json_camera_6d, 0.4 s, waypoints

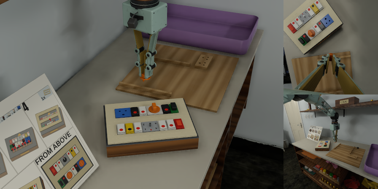R 14 -83 1276, 2 82 57, -78 -34 52, 11. Base. Camera 758, -1 -83 -56
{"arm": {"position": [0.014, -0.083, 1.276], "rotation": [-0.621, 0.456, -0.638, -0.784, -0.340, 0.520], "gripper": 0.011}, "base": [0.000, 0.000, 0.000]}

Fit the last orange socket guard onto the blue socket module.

{"arm": {"position": [-0.037, -0.022, 1.185], "rotation": [-0.126, 0.558, -0.820, -0.992, -0.057, 0.113], "gripper": 0.000}, "base": [0.000, 0.000, 0.000]}
